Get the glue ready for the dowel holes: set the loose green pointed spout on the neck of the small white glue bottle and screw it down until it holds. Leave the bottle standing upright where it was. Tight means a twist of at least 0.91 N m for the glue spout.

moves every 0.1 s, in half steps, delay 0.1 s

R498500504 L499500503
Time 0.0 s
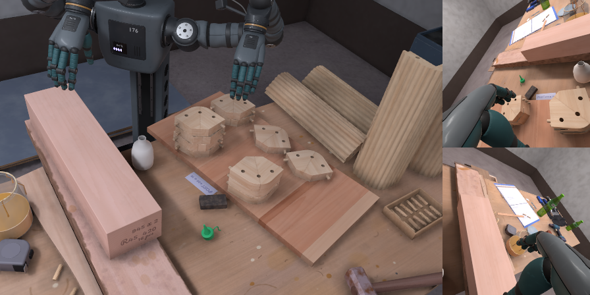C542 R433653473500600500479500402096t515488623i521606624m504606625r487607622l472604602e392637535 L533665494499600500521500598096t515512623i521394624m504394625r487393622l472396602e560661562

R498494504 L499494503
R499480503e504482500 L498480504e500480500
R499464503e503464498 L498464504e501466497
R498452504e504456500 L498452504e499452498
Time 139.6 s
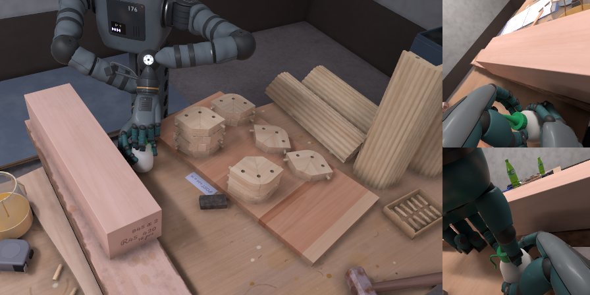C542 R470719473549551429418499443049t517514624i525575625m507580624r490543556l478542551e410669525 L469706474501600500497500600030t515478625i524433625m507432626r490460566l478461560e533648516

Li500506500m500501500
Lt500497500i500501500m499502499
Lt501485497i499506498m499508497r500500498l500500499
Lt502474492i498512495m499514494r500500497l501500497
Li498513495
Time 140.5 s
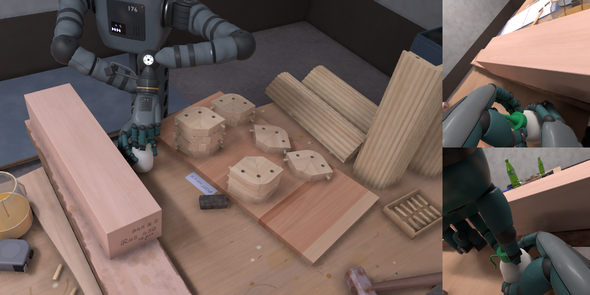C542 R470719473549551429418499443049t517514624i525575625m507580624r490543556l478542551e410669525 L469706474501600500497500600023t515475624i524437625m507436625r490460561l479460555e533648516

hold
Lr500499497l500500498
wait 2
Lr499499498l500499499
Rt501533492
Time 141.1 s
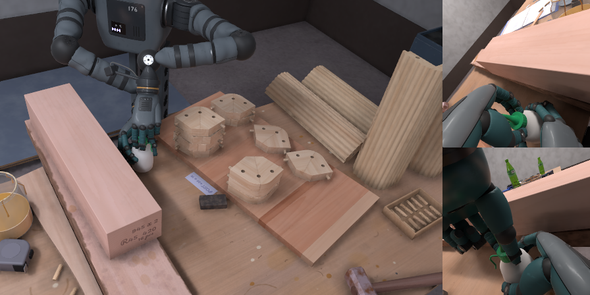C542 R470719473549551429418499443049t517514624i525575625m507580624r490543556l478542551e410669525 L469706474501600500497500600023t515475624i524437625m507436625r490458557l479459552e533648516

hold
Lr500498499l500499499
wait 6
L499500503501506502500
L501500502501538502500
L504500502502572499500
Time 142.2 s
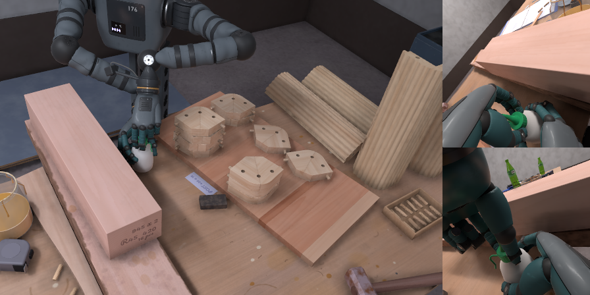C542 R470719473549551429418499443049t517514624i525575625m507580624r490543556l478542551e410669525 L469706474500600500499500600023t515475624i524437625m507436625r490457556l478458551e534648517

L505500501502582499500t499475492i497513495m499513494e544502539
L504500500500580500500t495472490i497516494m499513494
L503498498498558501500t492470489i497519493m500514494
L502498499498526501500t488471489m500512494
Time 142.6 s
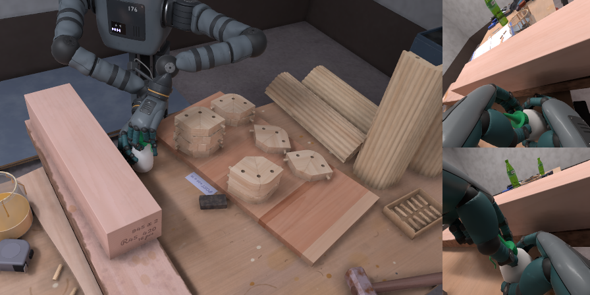C542 R470719473548551428417499444049t518514624i525575625m507580624r490543556l478542551e410669525 L470706473501600501552499585021t525473624i523435625m505439624r490457556l478458551e542649524

Lt485471489m500511495
Lt483471489
L501498502500502500500
Rt498533493 L500498500500520500500t481471488e501494502
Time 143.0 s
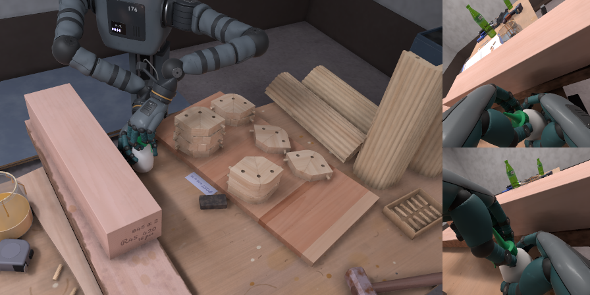C542 R470719472548551428417498444049t518513624i525575625m507580624r490543556l478542551e411669525 L470706473500600500561500579020t527473624i523435626m505440624r490457556l478458551e543650525

L499498498500544500500
L498498497500544500500t482471488
L499498498498524501500
Rt496533492 L498498501m501508496
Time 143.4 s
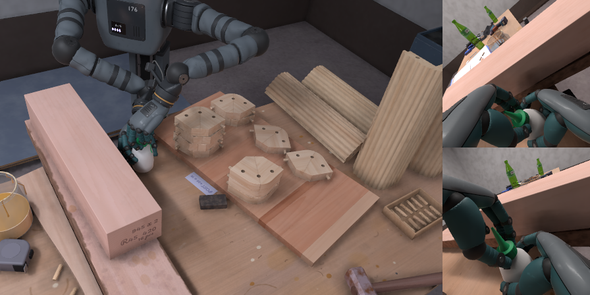C542 R470719472547551428417498444049t519513624i525575625m507580624r490543556l478542551e411669525 L470706473500600501577500564020t525473624i523434626m505441624r490457556l478458551e543650525

hold
Lt485471489i498519493
Rt494532492 Lt495487496i500509497m500504498
Lt499500500i499500500m499500500
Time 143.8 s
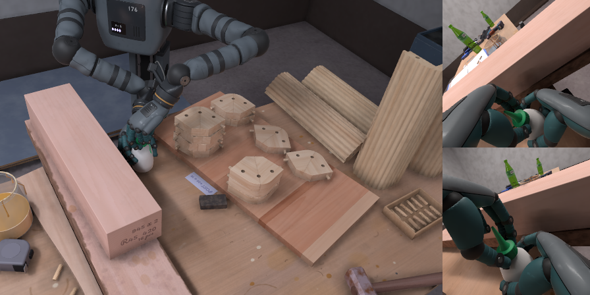C542 R470720472547551428417499444048t520514624i525575625m507579624r490543556l478542551e411669525 L470706473499600500578500562021t524474624i523435626m506441624r490457556l478458551e544650525

Lt499501500i500499500m499499500
Lt497502500i500499500m500498500
Rt494532492 Lt497501500i500498500m500497500
Lt497502500i500497500m500496500
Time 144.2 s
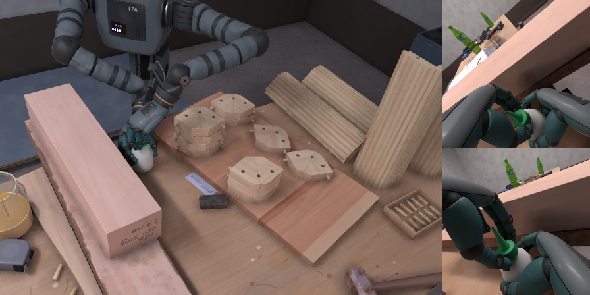C542 R470720472548551428417499444048t519514624i525575625m507579624r490544556l478542551e410669525 L470706473500600500579500561025t527476624i523433626m505440624r490457556l478458551e543650525

Lt494505500i500495499m500490500r500501502l500501501
Lt491504500r500502506l501502505
Lt492502500m501493501r500501504l500502504
Lt495498500r500502506l501502504
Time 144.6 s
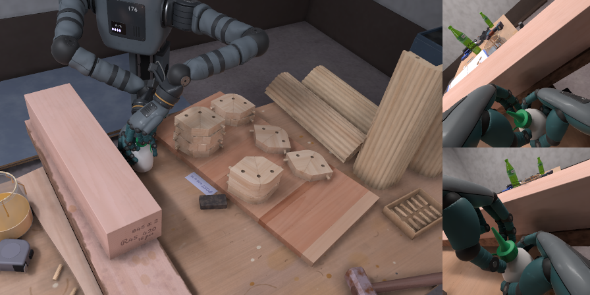C542 R470720472548551429418499443048t519514624i525574625m507580624r490544556l478542551e410669525 L470706472500600500579500561036t520481624i523428625m505431624r490458558l478459552e543650525

Rt494532492 L498500504r500501505l500501504
Ll501500504
R499512505 L496500505501484497500
L493500509501456497500r500500501
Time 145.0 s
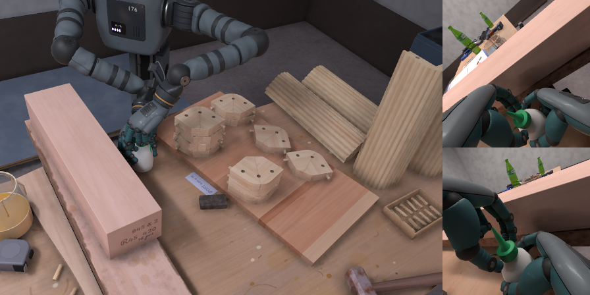C542 R470720472548551429418499443048t518514624i525574625m507580624r490544556l478542551e410669525 L470706473500600500579500561036t515479624i523427625m506428625r490459565l478461558e543650525

R499514505 L492500510502436499500
L492498507500424500500e481518479
R499516505t493532492 L495496503498418501500e474530471
L497500502498414501500
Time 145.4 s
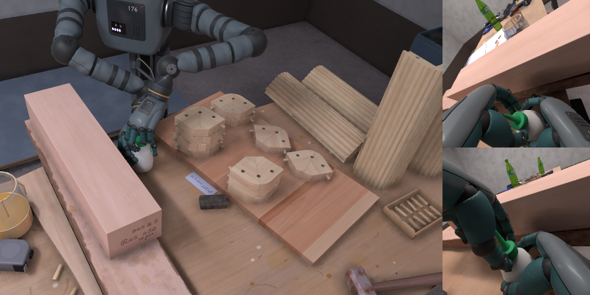C542 R470720473548551429418499443048t518514624i525574625m507580624r490544556l478542551e410669525 L469706474501600501546499589036t515479624i523427625m506428625r490459566l479461559e541650523

L497500499500420500500
L497498499499450498500
hold
L499500503
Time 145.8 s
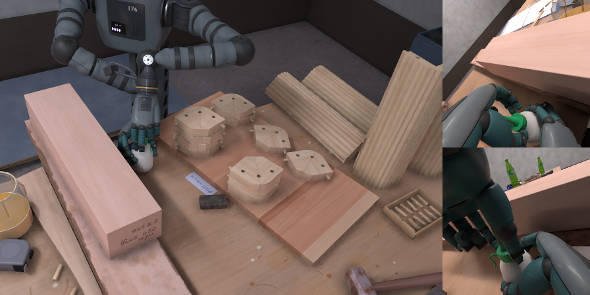C542 R470720472549551429418499443048t518514624i525574625m507579624r490544556l478542551e410669525 L469706474500600500494500600036t515479624i523427625m506428625r490459566l479461559e533653516

hold
Lt500497500i501502500m500503500
L499500503t500496500i501503500m500505500
Rt492532492 L499500505t500496500i500503500m500505500
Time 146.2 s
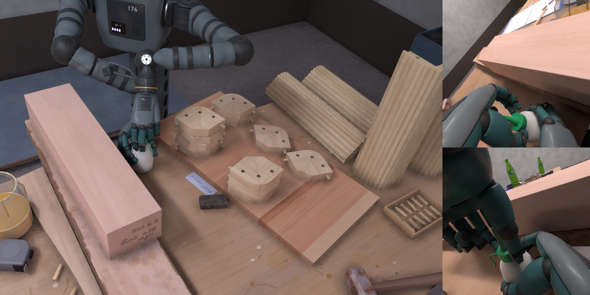C542 R470720472548551429418499443048t518514624i525574625m507579624r490544556l478542551e410669525 L469706474501600500493501600034t515478624i524428625m506430625r490459566l479461559e533652515

Lt500501500i500504500m500505500
Lm500505500
Li500503500m500500499
Li500503500m500499499
Lt500501500i500503500
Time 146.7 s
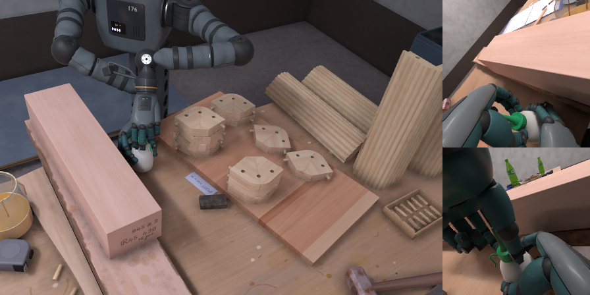C542 R470720472548551429418499443048t518514624i525574625m507579624r490544556l478542551e410669525 L469706474501600499493501600030t515478624i524433625m506434626r490459566l479461559e533653515

Li500503500
Li500504500
Lt500498500i500499500
Lt501485497i499505498m500506498r500500499l500500499
Rt491532491i498486497m500484496 Lt502474493i498510496m499511496r500500497l500500497
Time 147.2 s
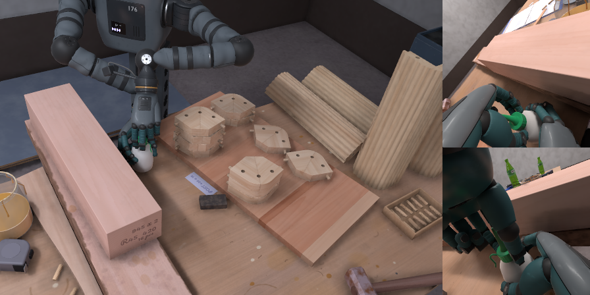C542 R470720472548551429418499443048t518514624i525574625m507579624r490544556l478542551e410669525 L469706474501600500493500600030t515479624i524436625m506433625r490459566l479461559e533653515

Lt503469489i498514495m499514494
Lt502476492i498511496m500512495r500500497
Lt501476492i498513496m500513495r500500497l501499498
Lt501475492l501499498
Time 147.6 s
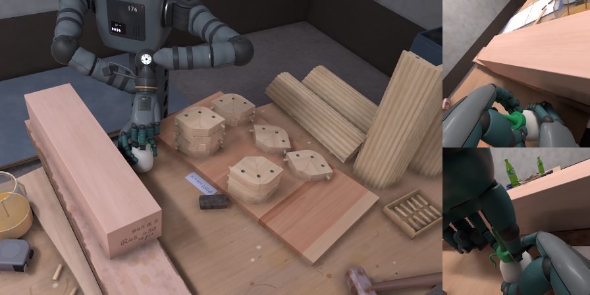C542 R470720472548551429418499443048t518514624i525574625m508579624r490544556l478542551e410669525 L469706474501600500494500600023t516473623i524437624m506434624r490459563l479461556e533653515

Lm499514495r500500497l501499498
Lt501474491i498513496l500500498
Lt501473491r500499497l500500498
Lt501472490l500500498
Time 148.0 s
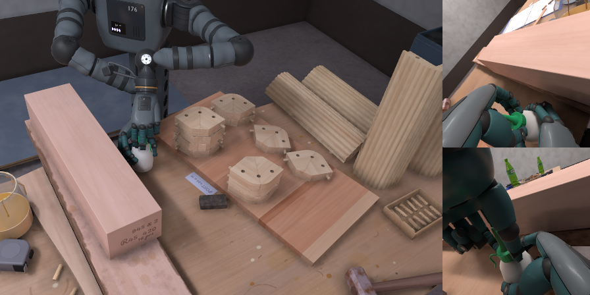C542 R470720472548551429417499444048t518514624i525574625m508579624r490544556l478542551e410669525 L469706474501600500494500600022t516474624i524437625m505435625r490459559l479460553e533653515

Li498514495m500514494r500499498l500499498
Lt501471489
hold
Lr499499499
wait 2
L501498502500508500500
L503498501501542502500
